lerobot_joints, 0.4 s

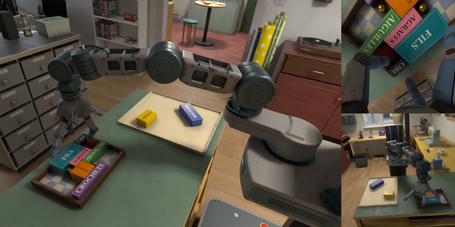R joints 5 -28 71 34 3 75 18, 730 198 67, 1 -1 -100, 100 4 1, 56, tips 0 -38 157, 119 0 142, 0 37 157, -121 0 141. Torso joints 587. Base. Camera 229 616 605, 29 -76 -58, -91 -41 8
{"j1.pos": 4.9, "j2.pos": -28.5, "j3.pos": 71.3, "j4.pos": 33.9, "j5.pos": 3.2, "j6.pos": 74.6, "j7.pos": 18.2, "grip.pos": 35, "thumb_x.pos": 0.0, "thumb_y.pos": -38.2, "thumb_z.pos": 157.4, "index_x.pos": 119.0, "index_y.pos": 0.0, "index_z.pos": 142.1, "middle_x.pos": 0.0, "middle_y.pos": 36.6, "middle_z.pos": 157.3, "ring_x.pos": -121.3, "ring_y.pos": 0.0, "ring_z.pos": 140.7, "t1.pos": 587.5, "forward.pos": 0.0, "left.pos": 0.0, "turn_left.pos": 0.0}

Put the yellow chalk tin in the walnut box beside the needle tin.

{"j1.pos": 19.6, "j2.pos": -42.8, "j3.pos": 61.9, "j4.pos": 48.8, "j5.pos": 1.5, "j6.pos": 69.2, "j7.pos": 21.2, "grip.pos": 37, "thumb_x.pos": 0.0, "thumb_y.pos": -38.9, "thumb_z.pos": 157.3, "index_x.pos": 123.3, "index_y.pos": 0.0, "index_z.pos": 139.0, "middle_x.pos": 0.0, "middle_y.pos": 39.2, "middle_z.pos": 157.5, "ring_x.pos": -124.0, "ring_y.pos": 0.0, "ring_z.pos": 137.8, "t1.pos": 587.4, "forward.pos": 0.1, "left.pos": 0.0, "turn_left.pos": 0.0}
